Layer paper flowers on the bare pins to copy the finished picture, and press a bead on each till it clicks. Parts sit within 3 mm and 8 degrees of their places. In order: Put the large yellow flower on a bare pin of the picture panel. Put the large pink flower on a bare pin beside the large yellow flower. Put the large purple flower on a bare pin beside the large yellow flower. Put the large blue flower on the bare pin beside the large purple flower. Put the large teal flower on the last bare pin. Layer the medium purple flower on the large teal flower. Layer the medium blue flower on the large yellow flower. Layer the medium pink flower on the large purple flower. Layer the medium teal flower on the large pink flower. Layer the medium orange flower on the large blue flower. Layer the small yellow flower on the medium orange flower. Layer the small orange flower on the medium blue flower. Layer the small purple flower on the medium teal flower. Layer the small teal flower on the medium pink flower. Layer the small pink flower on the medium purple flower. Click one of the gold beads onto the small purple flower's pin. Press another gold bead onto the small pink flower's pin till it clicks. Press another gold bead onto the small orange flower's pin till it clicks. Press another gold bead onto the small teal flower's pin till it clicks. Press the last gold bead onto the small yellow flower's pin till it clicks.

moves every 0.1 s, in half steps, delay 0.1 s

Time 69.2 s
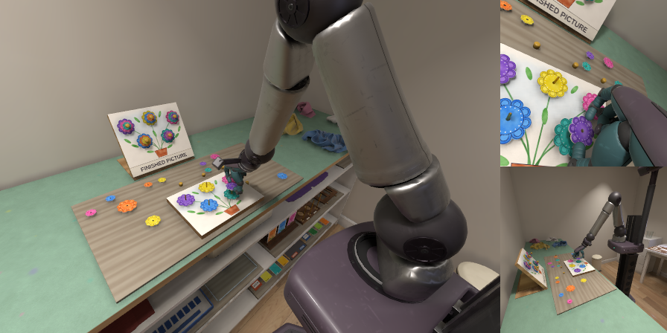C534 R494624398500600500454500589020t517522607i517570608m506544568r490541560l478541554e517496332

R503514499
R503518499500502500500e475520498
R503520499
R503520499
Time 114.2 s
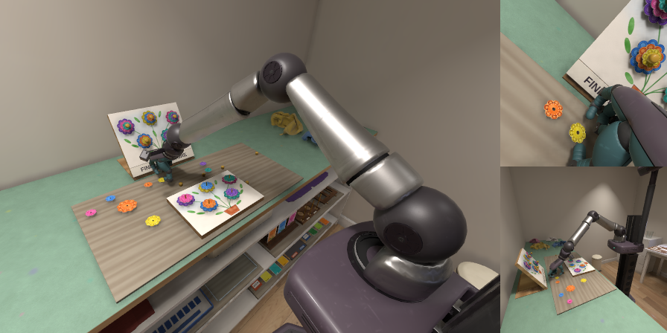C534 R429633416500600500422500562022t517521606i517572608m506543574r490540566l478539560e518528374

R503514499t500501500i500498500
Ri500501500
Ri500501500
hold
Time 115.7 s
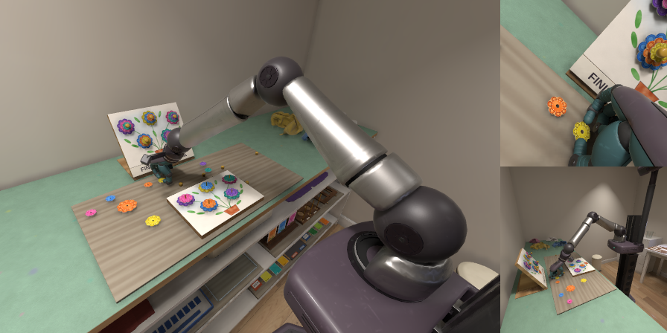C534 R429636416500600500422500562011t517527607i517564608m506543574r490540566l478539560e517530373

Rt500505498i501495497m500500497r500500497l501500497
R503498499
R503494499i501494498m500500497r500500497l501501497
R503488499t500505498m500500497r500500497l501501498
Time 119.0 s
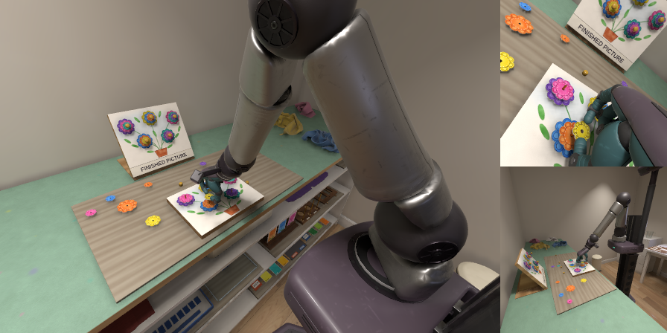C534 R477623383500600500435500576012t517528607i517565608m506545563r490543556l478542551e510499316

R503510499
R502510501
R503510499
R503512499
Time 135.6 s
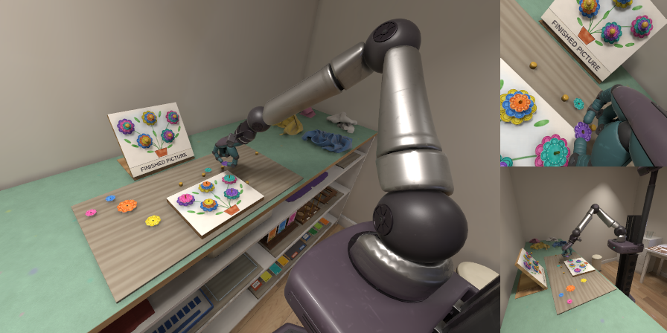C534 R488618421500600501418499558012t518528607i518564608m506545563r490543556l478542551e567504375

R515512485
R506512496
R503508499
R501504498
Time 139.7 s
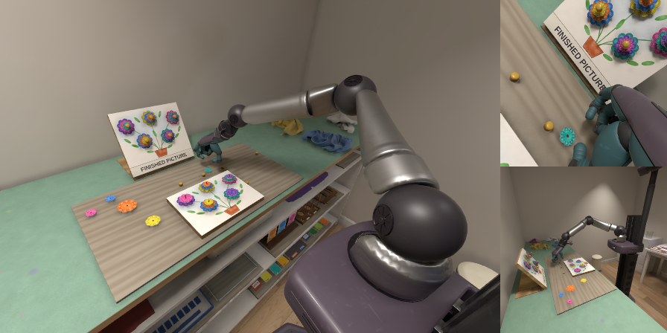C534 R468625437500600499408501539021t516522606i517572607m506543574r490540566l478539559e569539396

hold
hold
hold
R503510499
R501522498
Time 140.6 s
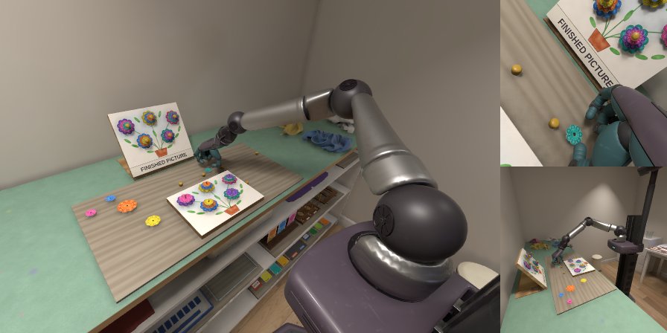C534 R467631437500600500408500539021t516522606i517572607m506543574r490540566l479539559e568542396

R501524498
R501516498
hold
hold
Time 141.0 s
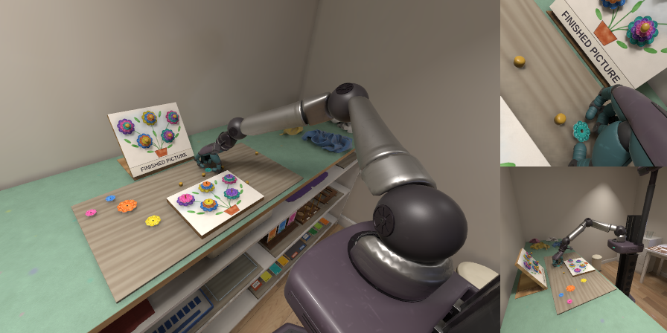C534 R467636437500600500408500539021t516522606i517572607m506543574r490540566l479539559e567545397

hold
Rt501505500i500495500
hold
Ri501495500
Ri500495500
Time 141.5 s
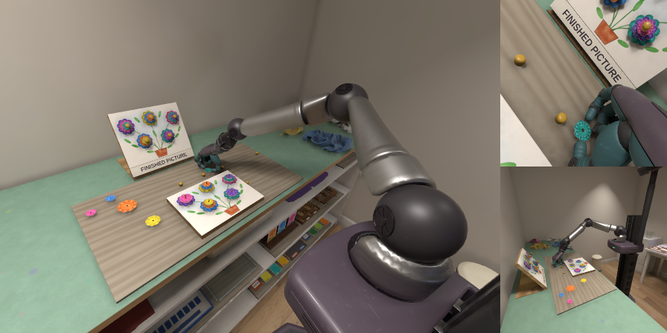C534 R468636437500600500408500539015t517526606i517568608m506543574r490540566l479539559e567545397

Rt500501500i500495500
Rt500502500i500495500
Rt500500499i500499499
Rt500503498i500498498m500500498r500500498l500500499
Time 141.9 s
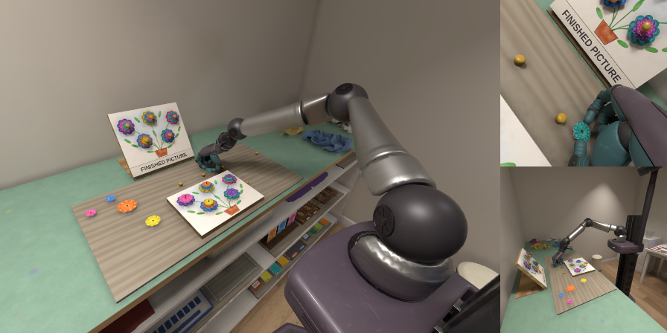C534 R467636437500600500408500539012t517526607i517564608m506543574r490540566l479539559e567545397

Rt500504498i501496498m500500497r500500497l500500497
R501494498t500505498i501494498m500500497
R501488498m500500497r500500497l501500497
R501476498m500500497r500500497l501501498
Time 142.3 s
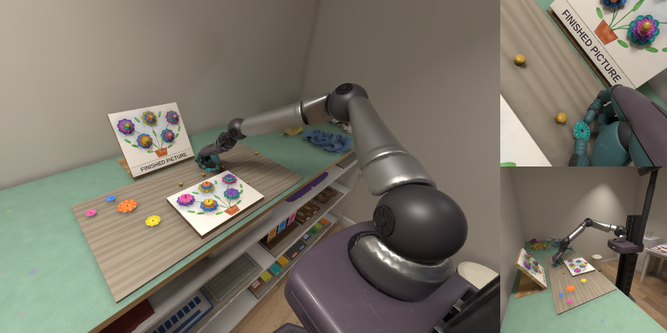C534 R468636437500600500408500539012t517527606i517565608m506543571r490540563l479539557e567544397

R502462494i501493497m500500497l501501498
R499442482m500500497r500500497l500500498e510468491
R495428461500498500500
R486422431m500500497r500501497l500500498
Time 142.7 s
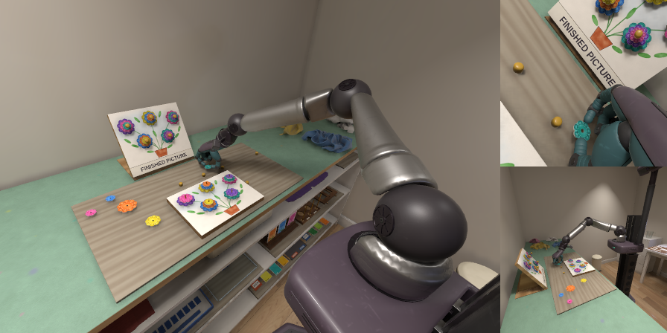C534 R467629436500600500408500539012t517527606i517565608m507543567r491540560l479540554e568539395

R482430405
R478452386m500500497l500501498
R476474379500498500500m500501498r499501499
R476490374e447418451
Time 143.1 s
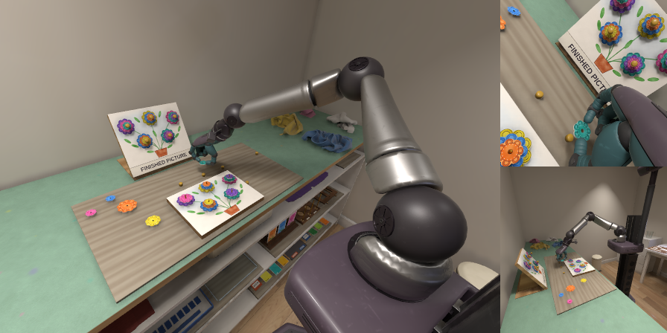C534 R465618422500600500408500539012t517527606i517565608m507543565r491541558l479540552e566526391

R478498375e438422442
R479498378t500504498m500501499r500501499l500501499
R480500385
R482500405498498499500
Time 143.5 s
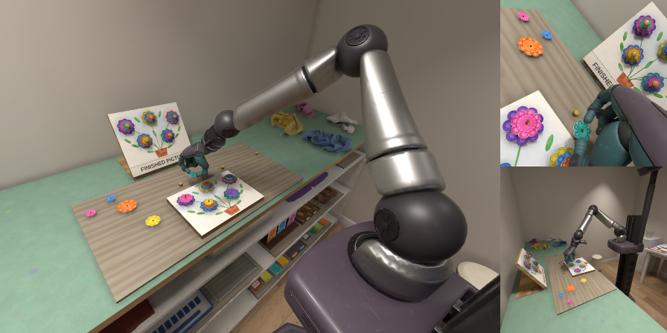C534 R460618401500600500407500538012t517527606i517565608m506545563r490542557l478541551e556511380

R489504430
R495510461
R500512480
R501510494
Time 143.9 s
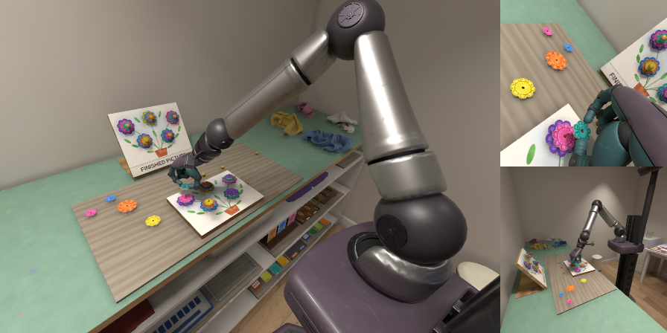C534 R458618387500600500407501537013t517527607i517565608m506545562r490542556l478542550e546504371

R503506499
hold
R503500499
hold
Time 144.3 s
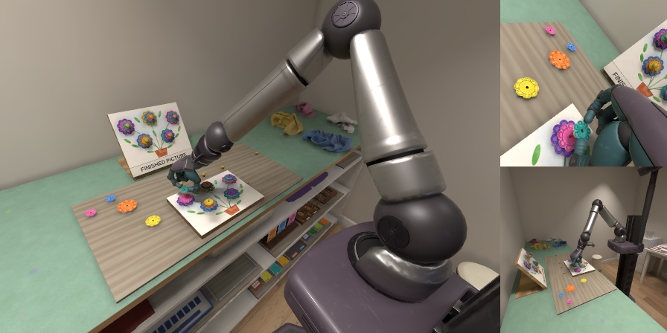C534 R457620387501600499407501537013t517527607i517565608m506545562r490542556l478542550e544503370

hold
R503498499502500501500
hold
hold
hold
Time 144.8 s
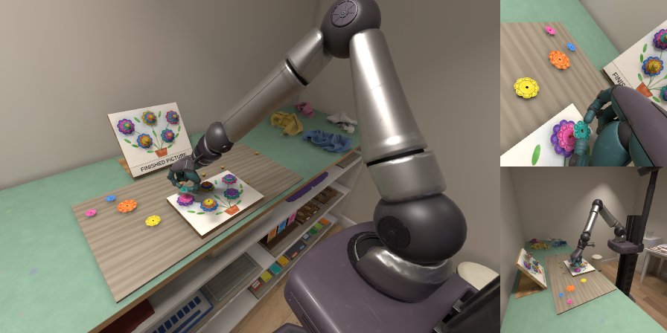C534 R457620387500600500407500537013t517527607i517565608m506545562r490542556l478542550e543503369

R504512502e494510508
R503524503e492516514
R503526503e492520518
R502518501e497516516
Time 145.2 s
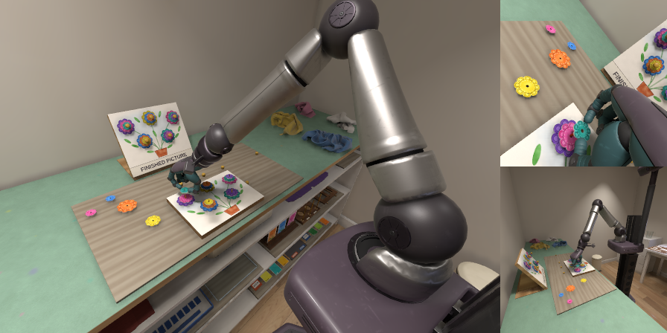C534 R457622387500600500407500537013t517527607i517565608m506545562r490542556l478542550e542505370

R503512499e502514516
R503510499e503514514
R503510499e504514515
R503512499e504516515
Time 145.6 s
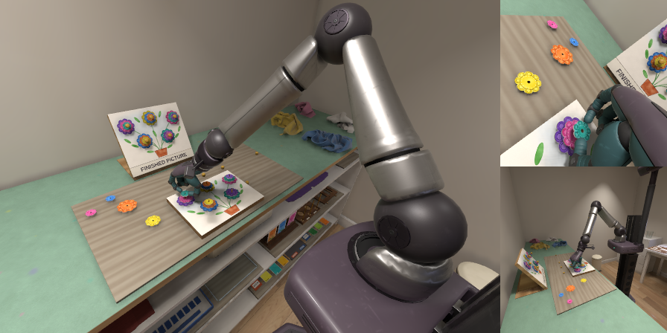C534 R457625387500600500407500537013t517527607i517565608m506545562r490542556l478542550e542507373

R503512499e504516517
R503512499e504516515
R503508499e503512512
Re501508507
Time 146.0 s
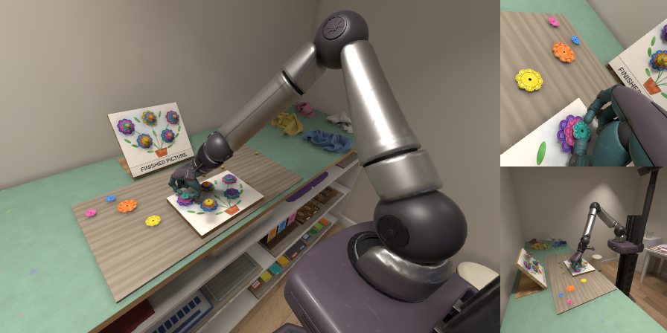C534 R457627387500600500407500537013t517527607i517565608m506545562r490542556l478542550e543510375

R504502500
R503500499
hold
hold
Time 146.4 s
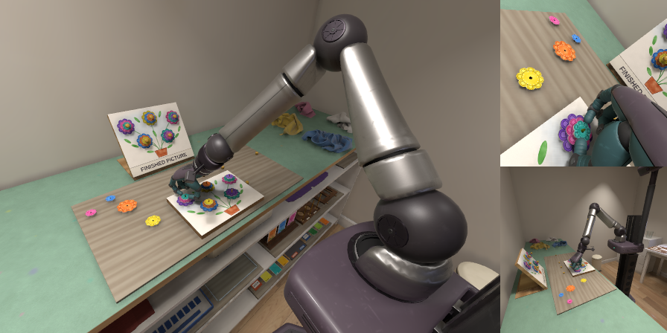C534 R458628387500600500407500537013t517527607i517565608m506545562r490542556l478542550e543510376

R503496499t500502499i500496498
R503494499t501500500i500499500
R503486499t500498500i500502500
R501480498t499495501i499505500
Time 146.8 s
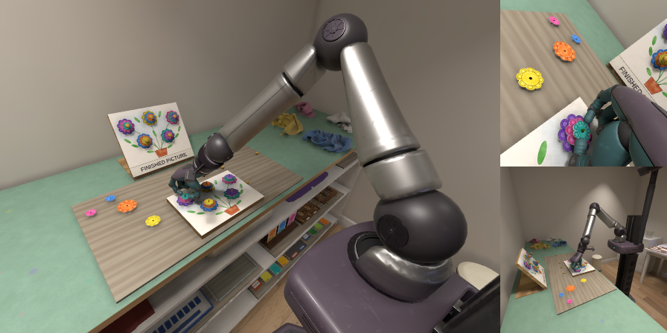C534 R458627387500600500407500537013t518527607i517565608m506545562r490542556l478542550e543509375

R487476494t499494500i499507500m500499503r500499502l500499501e477476468
R469480491t499496500m500499506r500497503l501498505e462482466
R441488485r500499506l500499504e447500472
R417494479m500500506r500499504l501498504e444522489
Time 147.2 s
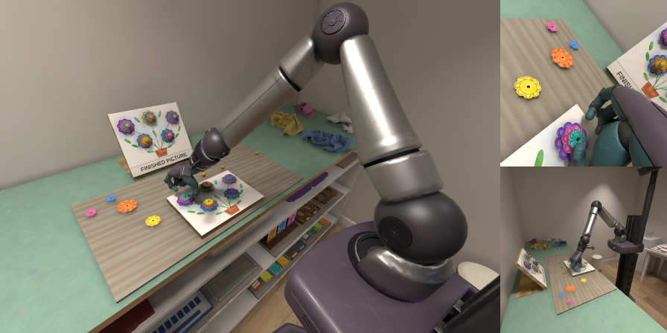C534 R454624386500600500407500537021t516521607i517572608m506544567r490540559l478540553e540506371

R398498473m500500506r500500503l500499504e442540503
R390498472r500500502l501499504e441552509
R386498470499502502500i500500499r500500502l500501503e438558508
R385496469m500500501r500500502l500500502e436560503
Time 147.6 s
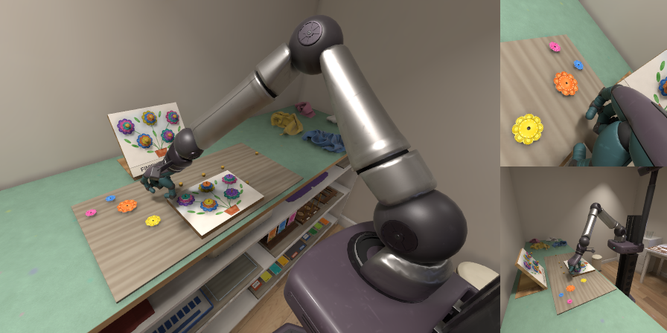C534 R434624382501600500407501537022t516521607i517572608m506544573r490540563l479539558e528514371

R385496469r500500502l500500501e432564497
R384496471r500500502e428568490
R386498472e427570483
R386498472e425574476
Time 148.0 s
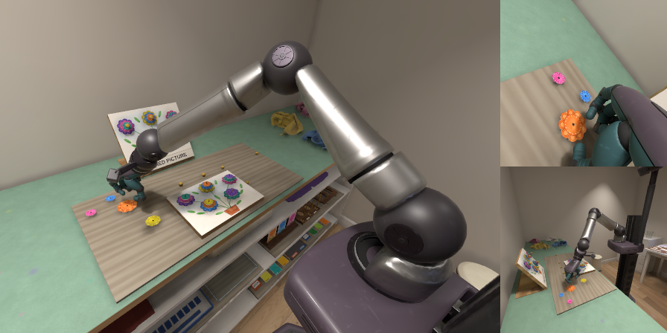C534 R416624377500600499407500538022t516521607i517572607m506544574r490540565l478539559e519523371

R390498472e426576470
R398498473e428576464
R420500478e441564466
R443504486e456552470
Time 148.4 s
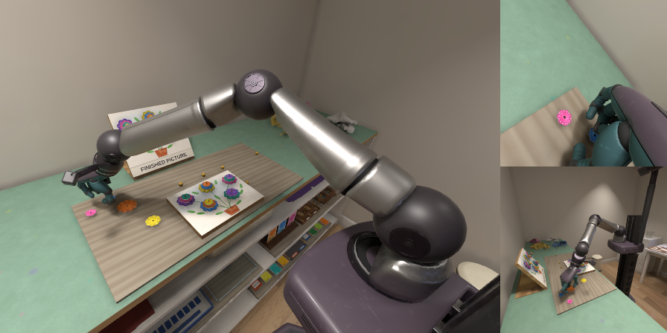C534 R397624373500600499407501537022t516521607i517572607m506544574r490540566l478539559e507535366

R471508492e473534482
R488510497e486522492
hold
R502504501
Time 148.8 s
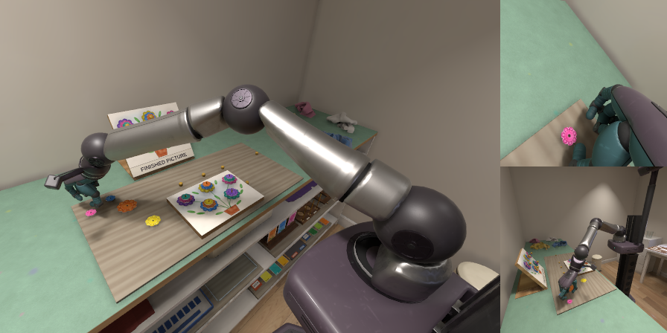C534 R391626371500600500407500538022t516521607i517572607m506544574r490540566l478539559e501542362

hold
hold
hold
hold
hold
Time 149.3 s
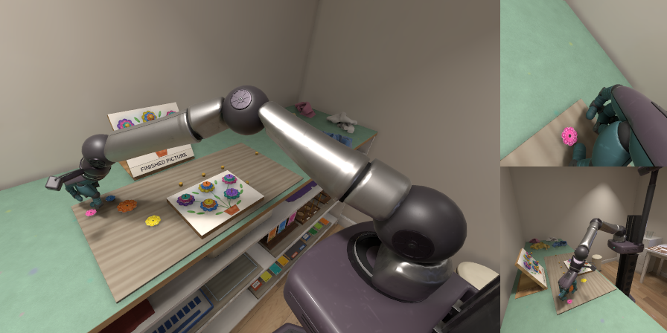C534 R391626371500600500407500538022t516521607i517572607m506544574r490540566l478539559e501543362

R504498500
hold
R504496500
R504496500500502500500
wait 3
R502508501
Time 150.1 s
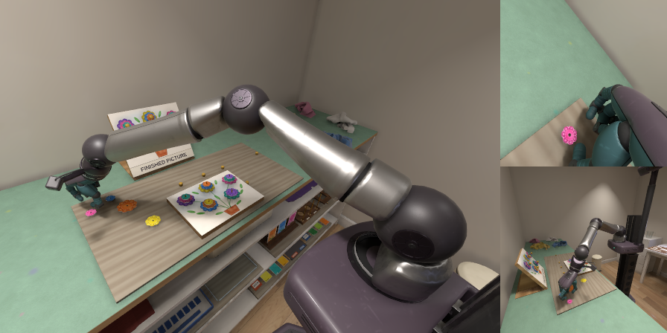C534 R391626371500600500408500538022t516521607i517572607m506544574r490540566l478539559e501542362

R500520500
R500532500
R501534498
R503534499
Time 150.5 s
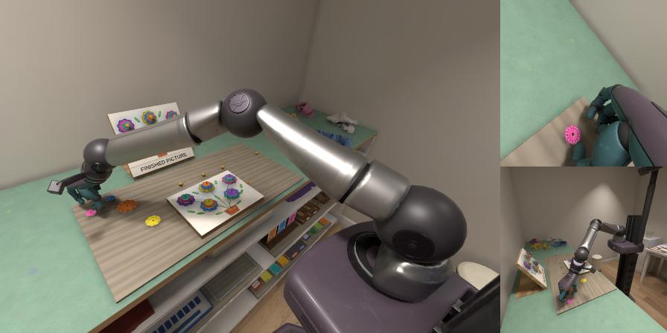C534 R391630372500600500408500538022t516521607i517572607m506544574r490540566l478539559e500544362

R503530499
R503524499
R503514499
hold
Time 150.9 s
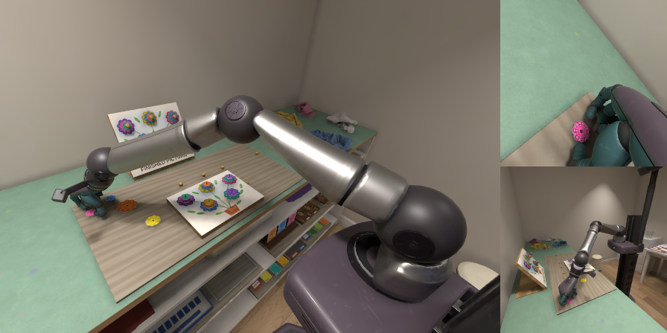C534 R391635372500600500408500538022t516521607i517572607m506544574r490540566l478539559e499547361

hold
hold
Rt501505499i501495500
hold
hold
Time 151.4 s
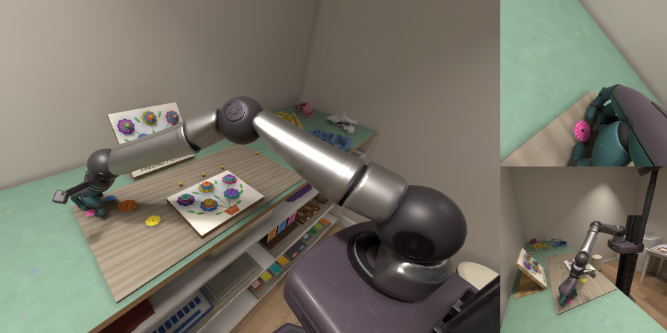C534 R391636372500600500408500538020t516522607i517571607m506544574r490540566l478539559e499548361

Rt500502500i500495500
hold
Rt500502500i500496500
Rt501503500i501495500
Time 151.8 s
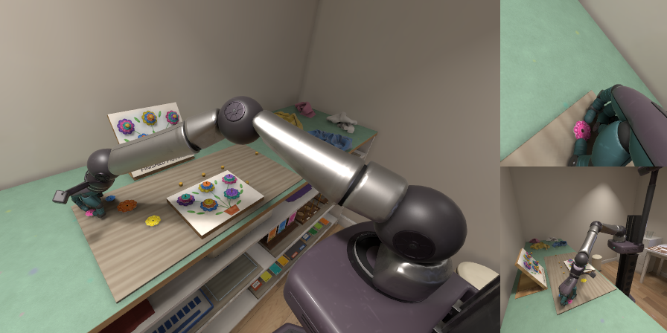C534 R391636372500600500408500538012t517527606i518565607m506544574r490540566l478539559e499548361

Rt500499500i500499500
Rt500501499i500497499m500500499r500500499l501500499
Rt500504498i501496497m500500497r500500497l501500497
Rt500505498
R503494499t500506498i501494497m500500497r500500497l501500497
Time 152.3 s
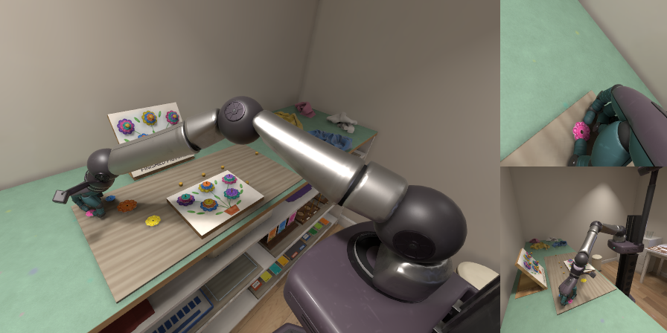C534 R391636372500600500408500538012t517527607i518564608m507544572r490540564l479539558e499548361

R503488499m500500497r500500497l501500497
R503474499m500500497
R506460501m500500497r500500497l500500498
R522440505e522458514
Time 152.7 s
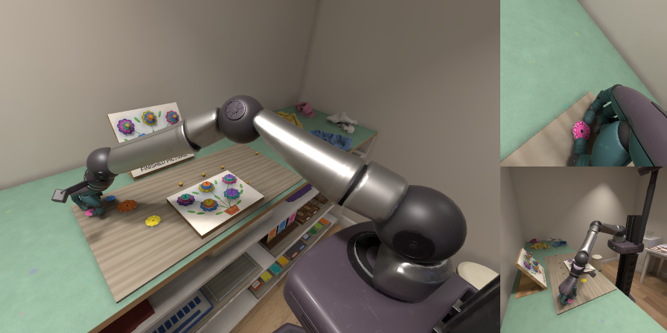C534 R391635372500600500408500538011t517528607i518564608m507544569r490540561l480539555e499547361

R542426509500502500500m500500497r500501497l500501498e536438522
R572422516500506500500e558412527
R597428523500510500500m500500497e571398527
R616452529500510500500m500501498r499501499l500501499
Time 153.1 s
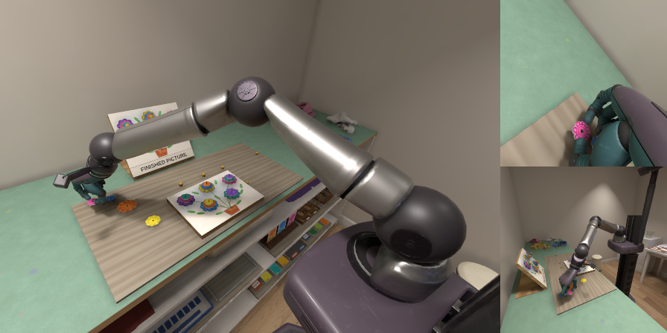C534 R396624373500600500408500539011t517528607i518564608m507544565r491540558l479540553e505536365

R622472529500510500500
R626492531499510497500
R626498531499512497500m500500499r500501499l500501499e569428502
R626500531499512497500e567434496
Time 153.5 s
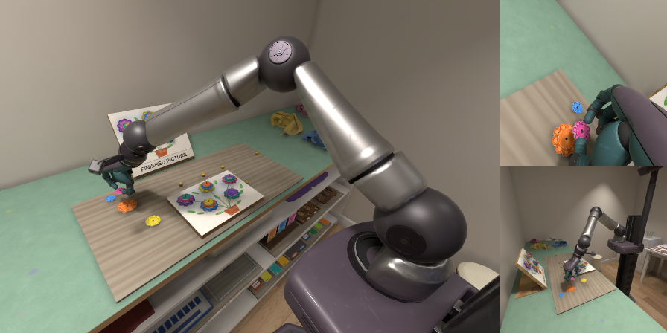C534 R416617378499600500411499545012t517528607i518564608m507545563r490541557l479541552e518519367

R626498531500512500500e563436490
R626498531500510500500r500502499
R626500531500510500500
R626500531498510499500
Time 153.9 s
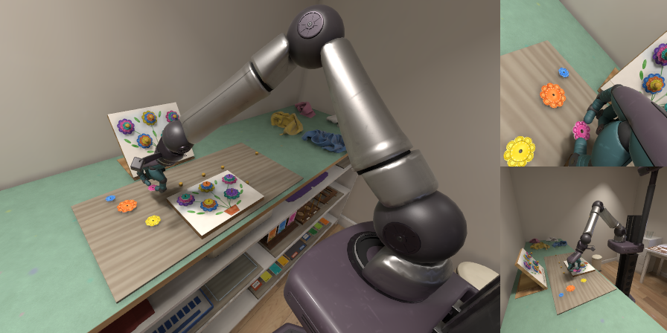C534 R440617385499600500415499552012t517528607i518564608m507545562r490543556l478542551e532504364

R627500529498512499500e557456483
R627500529500512500500e568464495
R629500530501512498500e577474507
R626500531501512498500e587482516
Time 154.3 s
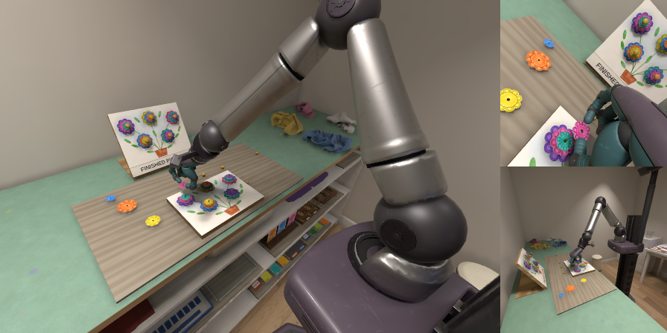C534 R462617390499600500418499558012t517528607i518564608m507545562r490543556l478542551e543497363

R626500531500510500500e593486516
R622502529500510500500e594490515
R617500527498510499500e591492511
R593502521498508499500e575498509
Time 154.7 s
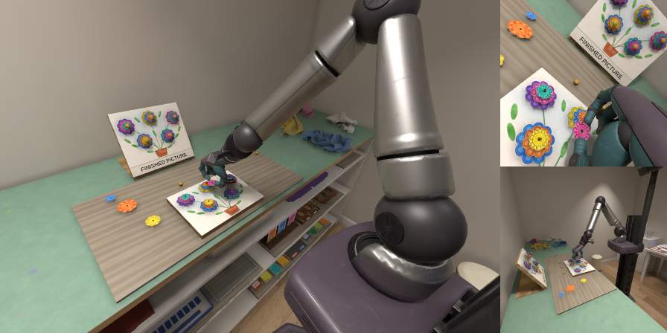C534 R481617395500600501422499562012t517528607i518564608m507545562r490543556l478542551e556496365

R568506514500506500500e555502509
R538510508e532510512
R518512504
R506510501
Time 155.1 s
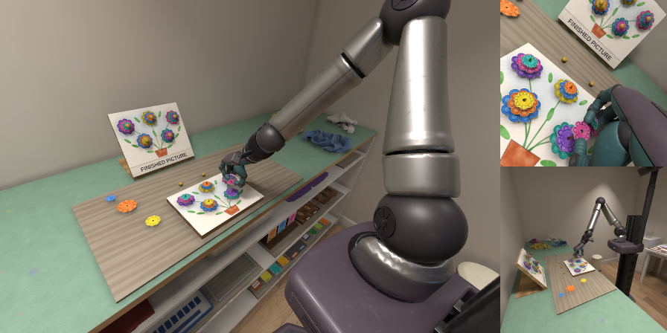C534 R494618398500600500425500566012t517528607i518564608m507545562r490543556l478542551e568496367

R503508499
hold
hold
hold
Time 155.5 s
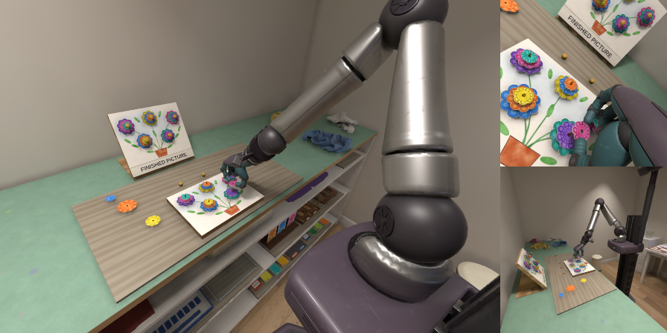C534 R494620398500600500425500566012t517528607i518564608m507545562r490543556l478542551e568497369

hold
hold
hold
R501500498
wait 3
R500510500
R497520501
R497524503
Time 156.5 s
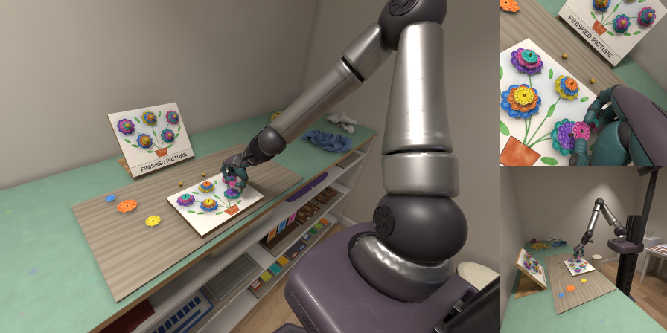C534 R494621398500600500424500566012t517528607i518564608m507545562r490543556l478542551e569499371

R499518502
R502512501
R503510499
R501510498
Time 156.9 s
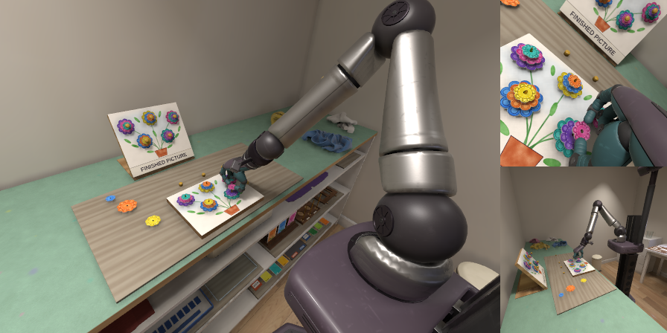C534 R494624399500600500425500566012t517528607i518564608m507545562r490543556l478542551e569502374

R501512498
R501512498
R503512499
R503508499
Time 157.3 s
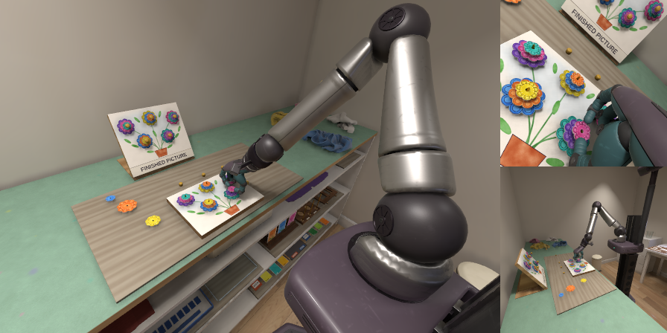C534 R494627399500600500424500566012t517528607i518564608m507545562r490543556l478542551e570505376

R503506499
hold
hold
hold
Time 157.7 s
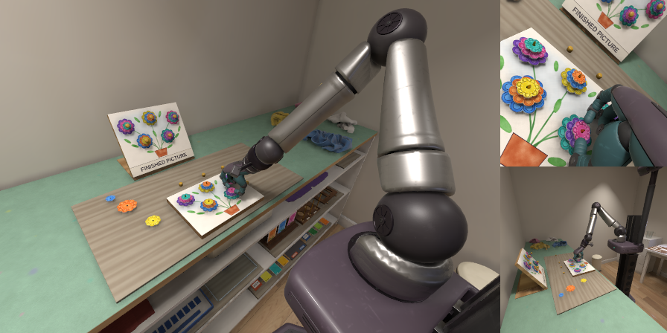C534 R494628399500600500424500566012t517528607i518564608m507545562r490543556l478542551e570506377

R501496498t499504498i501495499
R501494498t500501499i500498499
R501486498t500499500i500501500
R500480500t500496501i500503500
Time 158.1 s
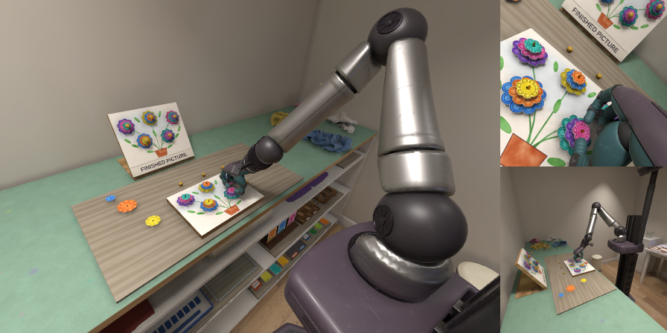C534 R494627399500600500425500566012t517528607i517565608m507545562r490543556l478542551e570505376

R497480512500498500500t499494500i499506499
R494484530500496500500i499507500m500499505r500498504l500498504
R485490559500490500500m500499506l500499503
R479494583500486500500i500502500m500501507r500498507l501498506
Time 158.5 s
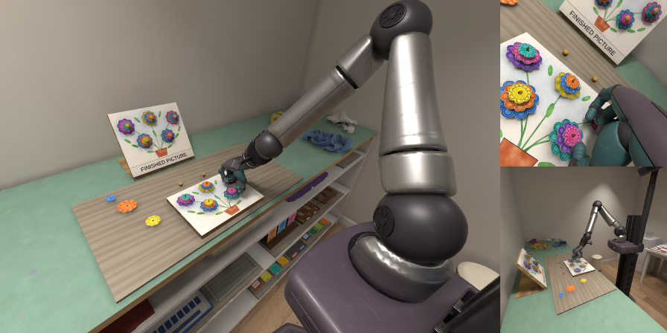C534 R493624403500600500423500564021t516522607i517572608m507544566r490542559l478540553e568502374

R473496602500482500500m500500506r500500504
R472496610500482500500m500500505r500500504l500500503
R470496614500482500500m500499504l500500502e409518500
R470496614502482501500r500500502l500500502
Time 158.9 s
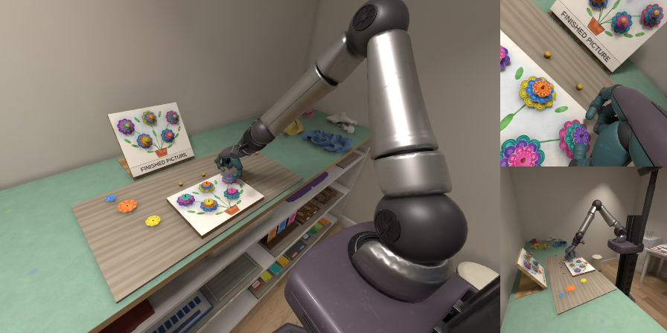C534 R488624419500600500417500556021t516522607i517572607m507544573r490541563l478540557e557502373

R474498611500482500500
R475500603500484500500r500499501
R479502583500486500500r500499501
R486506557502490501500
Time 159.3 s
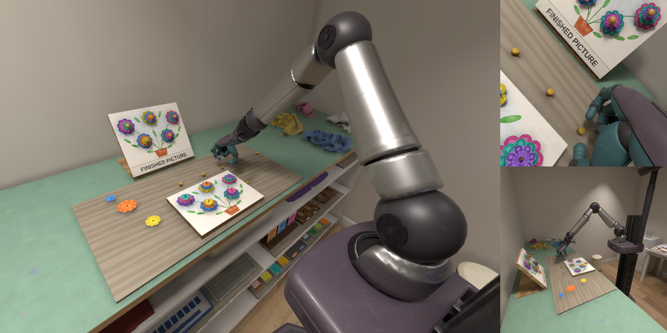C534 R483624440500600499411501546021t516522607i517572607m507544574r490540565l479539559e543511377

R494508530
R499510513
R501508503
R502504501
